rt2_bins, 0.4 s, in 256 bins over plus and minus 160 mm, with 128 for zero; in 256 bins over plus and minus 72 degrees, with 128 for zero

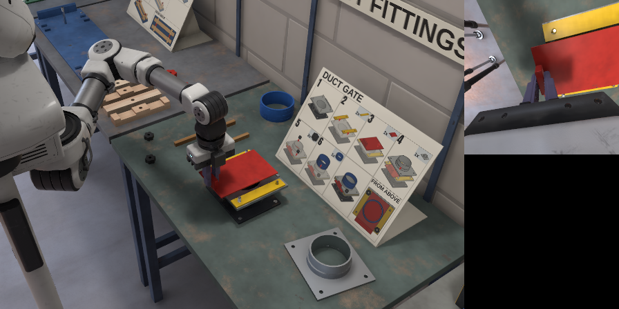R 581 -79 112, -1 0 -100, 100 0 -1, 12. Base. Camera 88 -928 1030, 42 64 -65, 84 -54 1

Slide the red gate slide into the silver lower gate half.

0 128 128 125 128 127 128 241 128 128 128
